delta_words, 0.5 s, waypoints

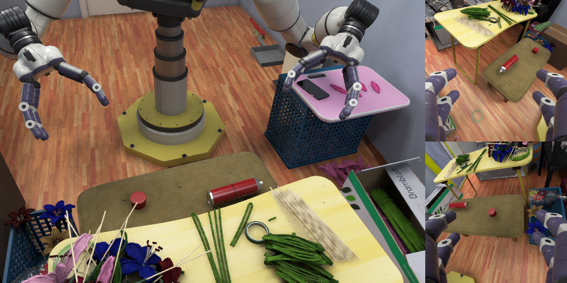R -392 698 839, 57 60 -56, -81 30 -50, 187, tips 29 -106 235, 29 106 235, -29 106 235, -29 -106 235. L 398 667 957, -44 63 -64, -88 -15 45, 187, tips 29 107 235, 29 -106 235, -29 -106 235, -29 106 235. Camera 1292, 5 68 73, 100 -7 0

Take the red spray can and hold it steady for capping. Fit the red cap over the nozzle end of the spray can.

R right 34 down 18 near 21 tipnear 1 ccw 5 tipleft 3 close 32t500514499i500479499m500479499r500521499 L left 33 down 11 near 19 tipaway 4 cw 12 tipright 2 close 31t500487500i500521500m500521500r500479500
